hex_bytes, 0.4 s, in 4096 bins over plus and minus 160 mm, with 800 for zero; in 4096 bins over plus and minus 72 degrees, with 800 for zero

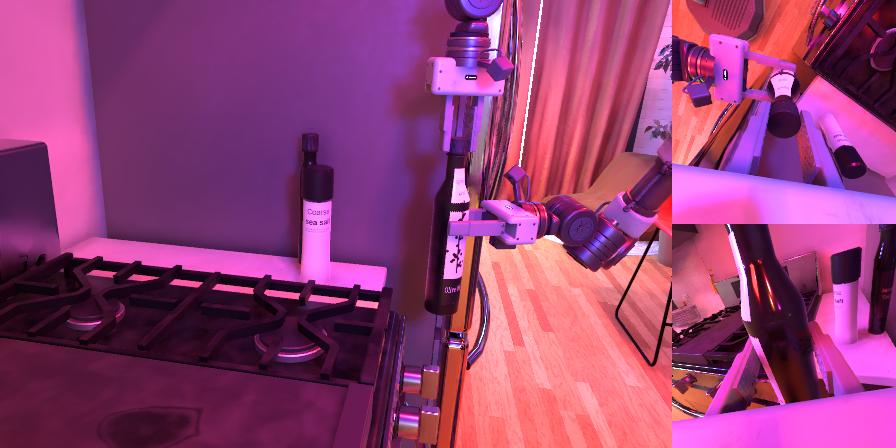R 185 247 815, -99 0 -17, -17 0 99, 54. L 196 129 816, 0 100 0, -99 0 -13, 32. Camera 405, 1 30 95, 100 -4 0

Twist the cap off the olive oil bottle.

8018007FD80080080098A8008017FA7FD80C2CFCB1
